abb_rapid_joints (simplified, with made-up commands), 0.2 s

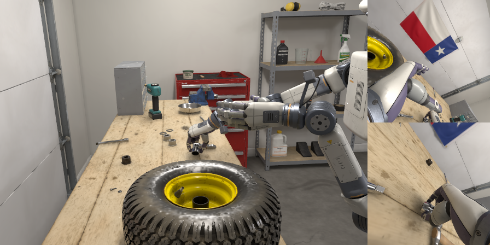R joints 59 18 -64 81 16 -77 44, 693 -91 31, 16 -25 -95, 98 12 14, 17, tips 15 23 124, 15 66 126, 6 45 63, -10 43 56, -22 42 51. L joints 14 19 16 135 43 -62 89, 536 242 312, 59 -81 5, -81 -59 8, 96, tips 15 12 123, 21 -106 124, 4 -106 125, -13 -107 122, -28 -104 102. Torso joints 730. Base. Camera 564 1111 511, 14 -95 -29, -99 -14 -2
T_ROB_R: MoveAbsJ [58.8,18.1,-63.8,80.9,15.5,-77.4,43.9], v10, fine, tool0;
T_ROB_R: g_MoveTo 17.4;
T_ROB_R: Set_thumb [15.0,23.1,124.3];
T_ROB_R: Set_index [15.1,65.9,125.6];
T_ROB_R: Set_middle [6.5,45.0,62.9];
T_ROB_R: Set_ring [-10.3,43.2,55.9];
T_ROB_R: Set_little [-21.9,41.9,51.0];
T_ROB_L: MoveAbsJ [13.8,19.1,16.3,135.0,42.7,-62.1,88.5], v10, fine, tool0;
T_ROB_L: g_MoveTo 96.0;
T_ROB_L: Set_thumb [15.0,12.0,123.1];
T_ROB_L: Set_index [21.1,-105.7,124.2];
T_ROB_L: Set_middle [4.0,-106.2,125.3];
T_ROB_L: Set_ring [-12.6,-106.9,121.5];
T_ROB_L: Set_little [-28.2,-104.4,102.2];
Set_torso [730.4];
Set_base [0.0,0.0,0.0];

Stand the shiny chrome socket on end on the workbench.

T_ROB_R: MoveAbsJ [61.2,17.6,-69.1,80.7,13.7,-79.0,39.8], v150, fine, tool0;
T_ROB_R: g_MoveTo 1.9;
T_ROB_R: Set_thumb [15.9,35.9,121.5];
T_ROB_R: Set_index [16.9,53.6,122.4];
T_ROB_R: Set_middle [6.5,44.6,63.1];
T_ROB_R: Set_ring [-10.8,43.5,55.4];
T_ROB_R: Set_little [-21.3,41.1,51.3];
